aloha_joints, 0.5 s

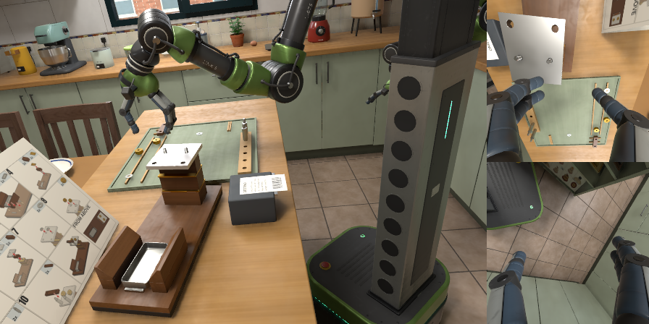R joints 3 -53 126 0 -88 0, 151 -223 856, 42 -2 -91, 91 -4 42, 126, tips 0 -75 146, 12 74 147, -12 74 147. L joints 78 18 109 23 -93 152, 227 701 1084, 0 -2 -100, 75 67 -1, 72, tips 0 46 145, 12 -44 145, -12 -43 145. Torso joints 737. Base. Camera -565 978 1386, 73 -50 -47, -61 -78 -11
[1.360, 0.306, 1.908, 0.395, -1.629, 2.661, 0.57, 0.000, 0.046, 0.145, 0.012, -0.044, 0.145, -0.012, -0.043, 0.145, 0.046, -0.921, 2.200, 0.001, -1.544, 0.003, 1.00, 0.000, -0.075, 0.146, 0.012, 0.074, 0.147, -0.012, 0.074, 0.147, 0.737, 0.000, 0.000, 0.000]

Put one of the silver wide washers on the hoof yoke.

[1.167, 0.386, 1.710, 0.284, -1.454, 2.769, 0.27, 0.000, 0.027, 0.130, 0.012, -0.027, 0.131, -0.012, -0.027, 0.131, 0.044, -0.921, 2.200, 0.001, -1.544, 0.005, 1.00, 0.000, -0.075, 0.146, 0.012, 0.074, 0.147, -0.012, 0.074, 0.147, 0.737, 0.000, 0.000, 0.000]
